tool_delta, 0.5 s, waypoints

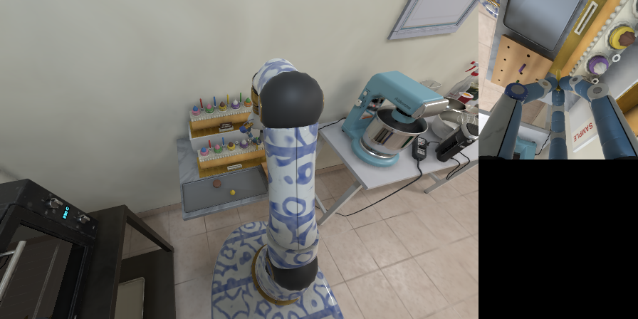R 78 539 538, 1 100 -1, -25 1 97, 4, tips 0 -10 146, 9 5 146, -9 5 146. Base. Head -14 51. Camera 724, 0 78 63, 100 0 0

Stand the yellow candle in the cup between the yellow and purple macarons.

R563589502500500500496t500505498i494496496m506496496 B500500500 E501500
